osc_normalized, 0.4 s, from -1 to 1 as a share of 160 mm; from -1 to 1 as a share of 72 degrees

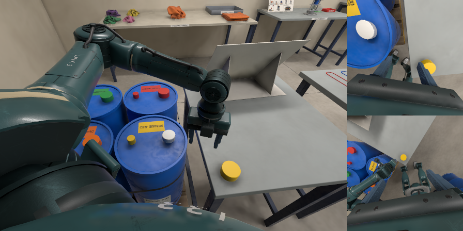R 414 46 478, 0 0 -100, 0 -100 0, 110. L 385 174 91, 0 0 -100, 44 -90 0, 67. Base. Head 40 44. Camera 92 53 499, 55 46 -69, 64 -77 0

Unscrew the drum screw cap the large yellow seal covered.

[0.000, 0.000, 0.000, 0.000, 0.000, 0.000, -1.00, -0.050, 0.537, -0.017, -0.003, -0.001, -0.211, -0.22, 0.000, 0.000, 0.000, 0.000, 0.000]
